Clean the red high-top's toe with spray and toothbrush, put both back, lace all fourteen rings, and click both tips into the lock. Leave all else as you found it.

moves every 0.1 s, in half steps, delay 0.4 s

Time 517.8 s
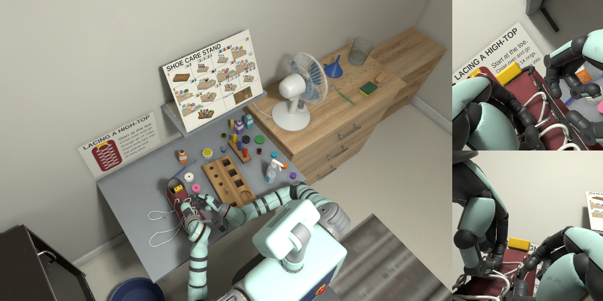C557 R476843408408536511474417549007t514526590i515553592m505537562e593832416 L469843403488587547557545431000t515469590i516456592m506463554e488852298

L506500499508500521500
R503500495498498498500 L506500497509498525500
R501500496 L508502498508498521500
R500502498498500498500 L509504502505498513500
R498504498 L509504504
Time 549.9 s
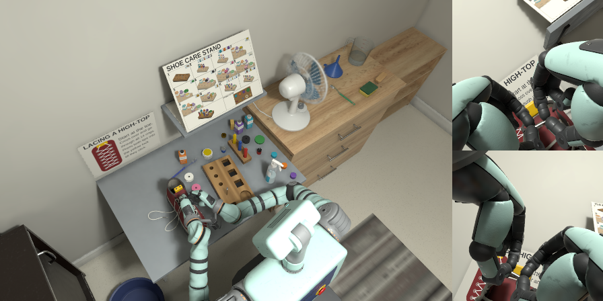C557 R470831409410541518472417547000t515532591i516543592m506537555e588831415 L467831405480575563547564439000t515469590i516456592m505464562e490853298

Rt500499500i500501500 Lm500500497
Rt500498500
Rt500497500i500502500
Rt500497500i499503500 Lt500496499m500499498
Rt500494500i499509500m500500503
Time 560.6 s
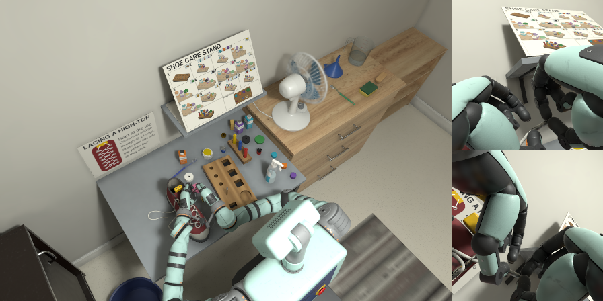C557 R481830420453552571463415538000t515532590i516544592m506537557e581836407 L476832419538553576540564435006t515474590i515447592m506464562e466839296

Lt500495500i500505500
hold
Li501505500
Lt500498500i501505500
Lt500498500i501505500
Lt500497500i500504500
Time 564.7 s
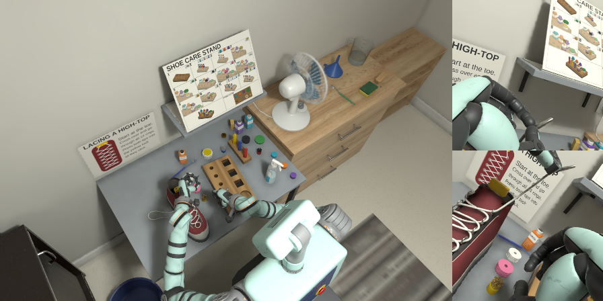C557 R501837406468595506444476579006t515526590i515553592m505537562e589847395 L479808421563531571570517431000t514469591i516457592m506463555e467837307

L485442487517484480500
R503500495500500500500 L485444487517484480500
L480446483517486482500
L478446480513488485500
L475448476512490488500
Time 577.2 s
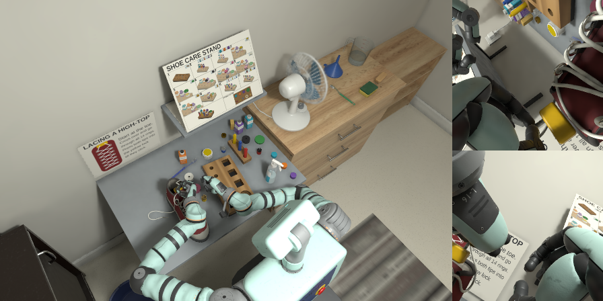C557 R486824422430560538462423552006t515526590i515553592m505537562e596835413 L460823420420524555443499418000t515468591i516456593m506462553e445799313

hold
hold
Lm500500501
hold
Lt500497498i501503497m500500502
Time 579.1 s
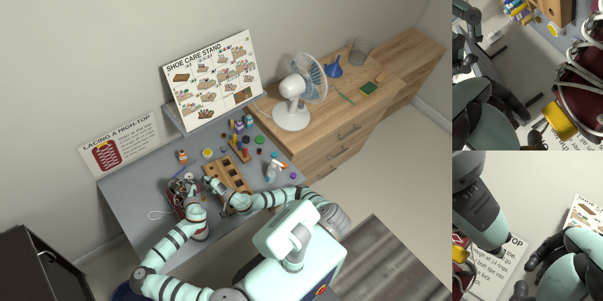C557 R486824422430560538462423552006t515526590i515553592m505537562e596835413 L461823420420524555443499418007t515475591i515447592m505464563e444799313

L501466471512492467500
L495478474512492467500
L490492480512492465500e497506482
L486498482512492467500e497506482
L486500482512492467500
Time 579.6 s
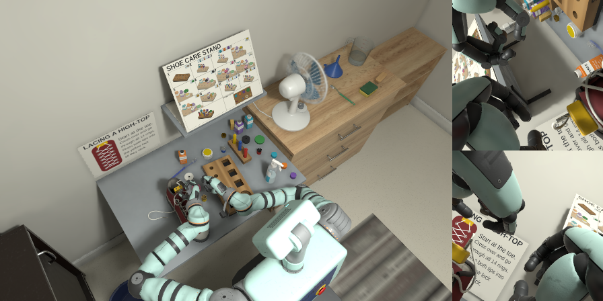C557 R486824422430560538462423552006t515526590i515553592m505537562e596835413 L464815413423535553447512416007t515475591i515447592m505464563e443799309

L486498482512492467500
L486498482512494467500
L486500482512494467500
L486500482512492467500
L486500480512492467500
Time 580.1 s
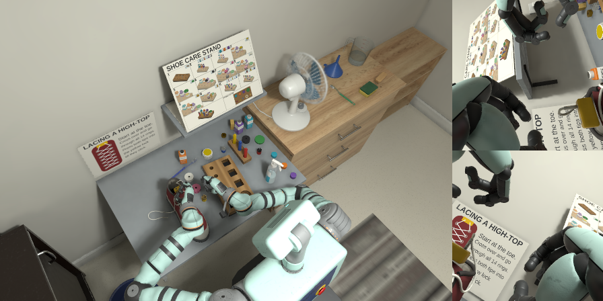C557 R486824422430560538462423552006t515526590i515553592m505537562e596835413 L461813408433553553462537415007t515475591i515447592m505464563e442801301

L486500480512492465500
L484500483512492465500
L484500483512492467500e504510489
L486500482512492467500
L486500480512492467500
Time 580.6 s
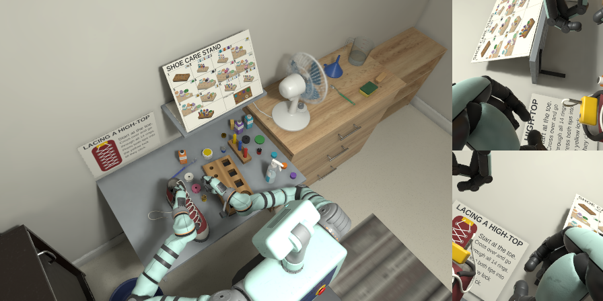C557 R486824422430560538462423552006t515526590i515553592m505537562e596835413 L457813403449566556483556419007t515475591i515447592m505464563e442805292

L486500480512492467500
L484500483512492467500
L484500483512492467500
L486500480512492467500
L486502480512492467500
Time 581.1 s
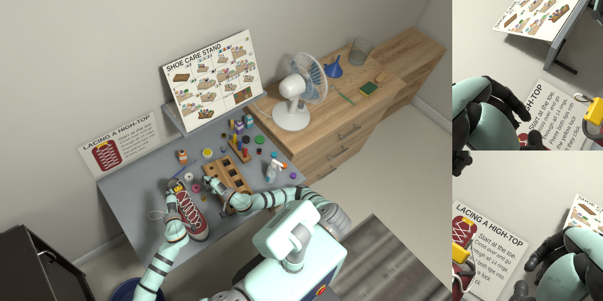C557 R486824422430560538462423552006t515526590i515553592m505537562e596835413 L452813399468573560510566425007t515475591i515447592m505464563e443809284

L484504483510494467500
L482518493497502476500
L479536506482514489500
L474544511475520495500
L472546512471522496500
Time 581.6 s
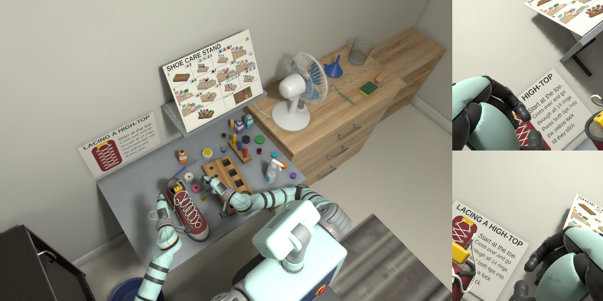C557 R486824422430560538462423552006t515526590i515553592m505537562e596835413 L448813394488573567537566435007t515475591i515447592m505464563e445813276

L474546511471522497500
L476546511471522497500
L476546511469522498500
L472544512469522498500
L472544514471522497500
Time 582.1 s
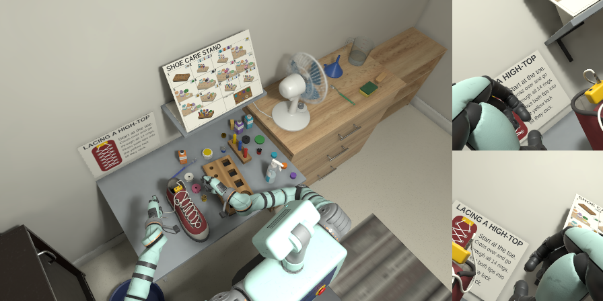C557 R486824422430560539462423552006t515526590i515553592m505537562e596835413 L441823396506583555536550421007t515475591i515447592m505464563e441800276

L479544516471522497500
L488548512475520497500
L496554509479516498500
L505558507485512499500
L513560506490508500500
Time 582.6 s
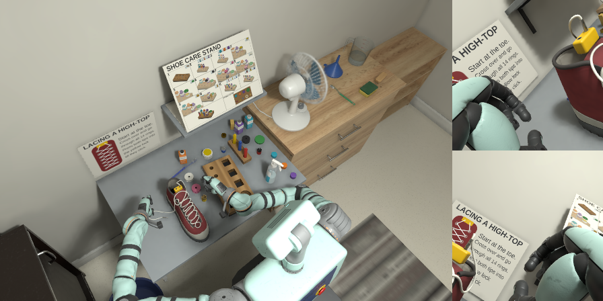C557 R486824422430560539462423552006t515526590i515553592m505537562e596835413 L432836399517595527518524405007t515475591i515447592m505464563e438786289

L515562505492506502500
L515562505492506502500
L515562505492504502500
L515558503492504502500
L513536502
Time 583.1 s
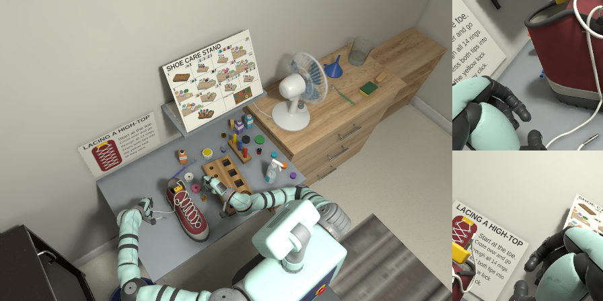C557 R486824422430560538462423552006t515526590i515553592m505537562e596835413 L430852402523597507504507400007t515474591i515447592m505464563e441795303

hold
R503500495500500500500 L505498495500500502500
hold
L507498497
L518504497
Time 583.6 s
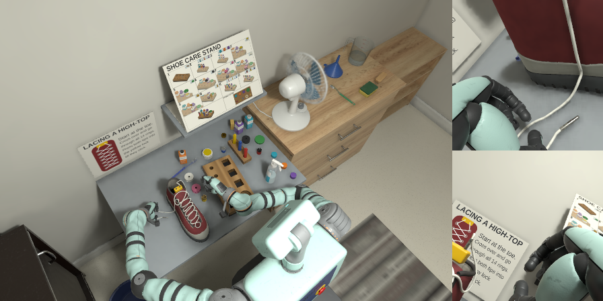C557 R486824422430560538462423552006t515526590i515553592m505537562e596835413 L433868404523597500499500400007t515474591i515447592m505464563e445804311

L527510495
L531514494500502502500
L531516494e519516535
L524514495
L509510496
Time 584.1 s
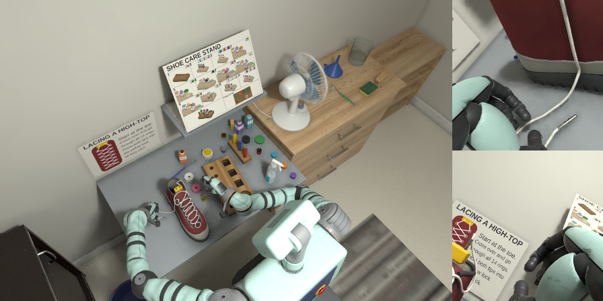C557 R486824422430560538462423552006t515526590i515553592m505537562e596835413 L434869404523597500499500400007t515474591i515447592m505464563e445804311

L505510495
L506510497
hold
hold
hold
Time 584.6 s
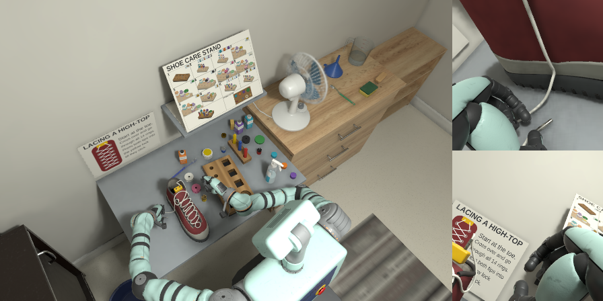C557 R486824422430560538462423552006t515526590i515553592m505537562e596835413 L439873404522597499498500400007t515474591i515447592m505464563e446806310

L503498495
Lt500499500i500502500
Lt499496500i500505500
Li500505500
Lt500496500i501505500
Lt500497500i501506500
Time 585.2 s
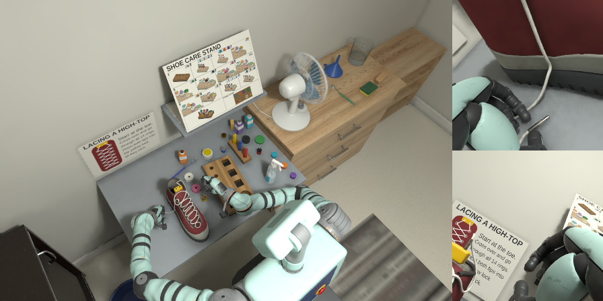C557 R486824422430560538462423552006t515526590i515553592m505537562e596835413 L439875404523597499498500400007t515474591i515447592m505464563e446807311

hold
Lt500497500i500505499
Lt500496500i501505498
Lt500499499i500502499
Lt501497497i501505497m500500498
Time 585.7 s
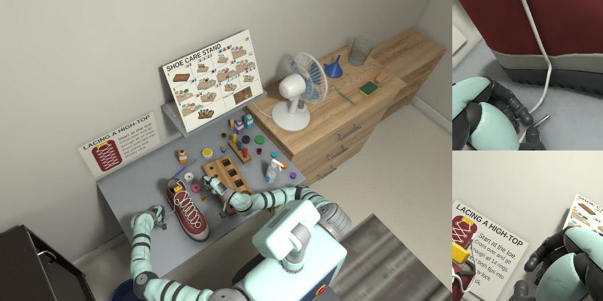C557 R486824422430560538462423552006t515526590i515553592m505537562e596835413 L439875404523597499498500400000t515470591i516453592m505464563e446807311

Lt501496498m500500497
hold
L505496495t500497499i501503498m500500497
hold
Lm500500497
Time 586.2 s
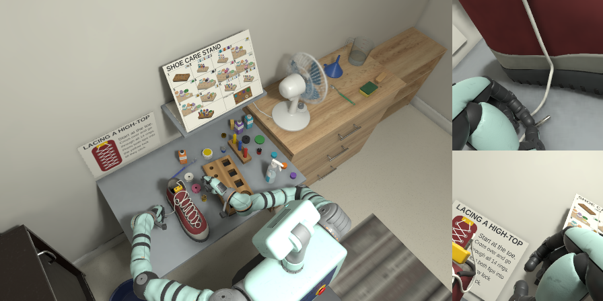C557 R486824422430560538462423552006t515526590i515553592m505537562e596835413 L439875404523597499498500400000t515469591i516457592m505464562e446807311

hold
Lm500500499
hold
L504496497
hold
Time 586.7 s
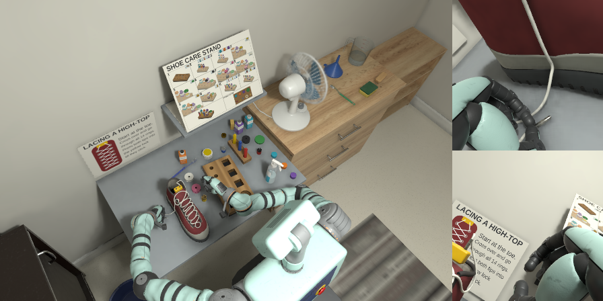C557 R486824422430560538462423552006t515526590i515553592m505537562e596835413 L439875404523597499498500400000t515469591i517457592m505463558e446807311

hold
L505478495
L505460495t500495498i500505497
L504454497t501491495i501509494
L502452498502498502500t501489494i502511493m500499498
L498444492511490504500m500500498
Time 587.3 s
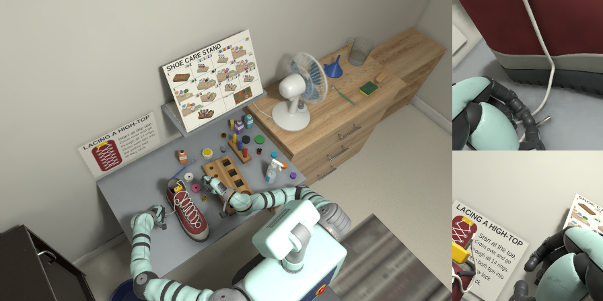C557 R486824422430560538462423552006t515526590i515553592m505537562e596835413 L439875404523597499498500400000t515469591i517457592m505463557e446807311

L493436485520482506500m500500498
L492432481524478508500t502488493i503512491m500500498
L494432481526476507500t502485491i503514489
L497434482528476507500
L499438484528476507500t502484490i503515488
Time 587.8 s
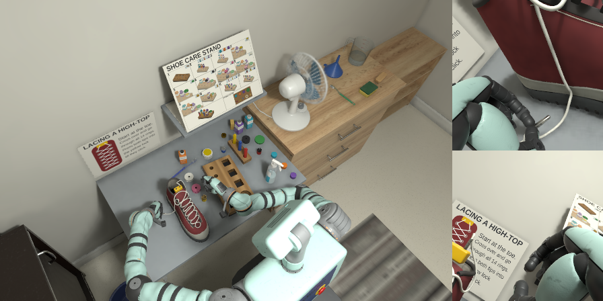C557 R486824422430560538462423552006t515526590i515553592m505537562e596835413 L438861403520598506503506400000t515469590i516457592m505463555e442800306

L499438484526478507500i504515488
L497436484526478507500t503483489i504516487
L499426482528476507500m500500501
L502416481528474507500i504517486
L502412481528474507500t503482488
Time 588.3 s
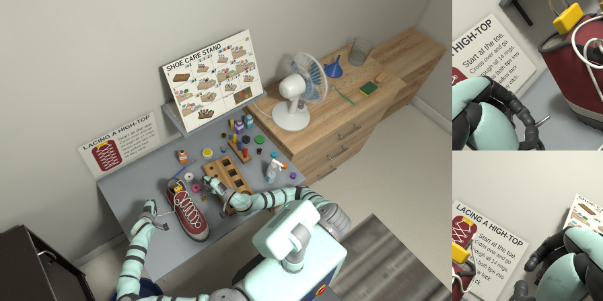C557 R486824422430560538462423552006t515526590i515553592m505537562e596835413 L434842400509593535523532408000t515469590i516457592m505463553e438791290

L503414483526476509500e505526507
L506428489523484512500t503481487i504518485
L509446494520492517500
L515474503510502522500t503480486i504519484m500500499
L518498509504512530500
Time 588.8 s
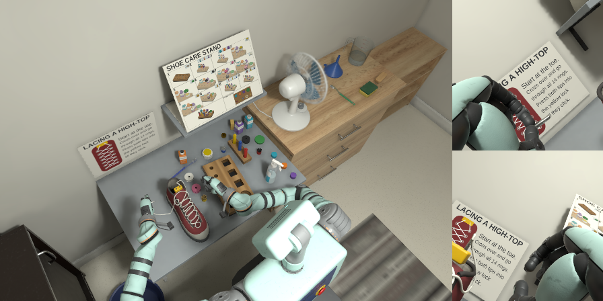C557 R486824422430560538462423552006t515526590i515553592m505537562e596835413 L433818397491581557539556427000t515469590i516457592m505463554e440798278

L521504512500518533500
L521506512500518531500t503483490i504515488m500499499
L520506510500518531500t502487493i503512491m500499498
L520508510498518533500t502488493i503511492m500499499
L521506512500518533500
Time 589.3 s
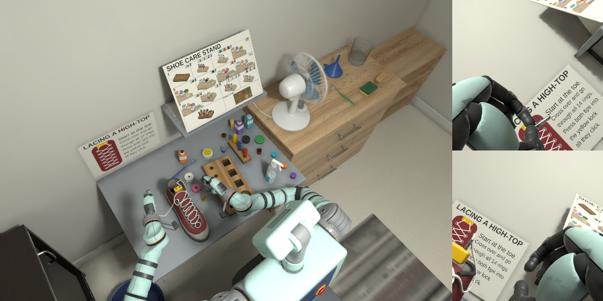C557 R486824422430560538462423552006t515526590i515553592m505537562e596835413 L435808398476571567524571434000t515469591i516457592m505463554e441802277

L521506512500518531500
L520506510500518531500
L520506510500518531500
L518506511500518531500
L518506511498518531500
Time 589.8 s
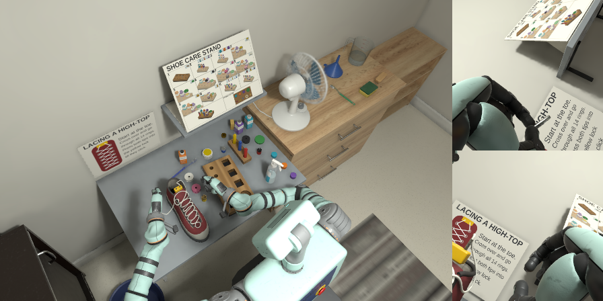C557 R486824422430560538462423552006t515526590i515553592m505537562e596835413 L440809402468562571490573432000t514469591i516457592m505462552e441802279

L520506510498518531500
L521504512500518533500t502487493i503512491
L519506513500520533500t502488493i503511492
L518506511500520531500
L518504511500518531500
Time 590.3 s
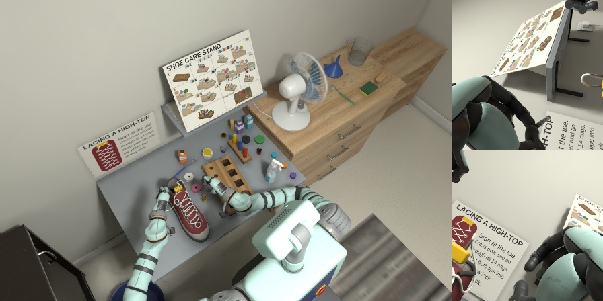C557 R486824422430560538462423552006t515526590i515553592m505537562e596835413 L444810406463552577457564436000t515469591i516457592m505462552e440800281

L520506510498518531500
L518506511498518531500
L518504511500518531500t502487493i503512491
L519504513500518531500i503511492
L521506512500518533500
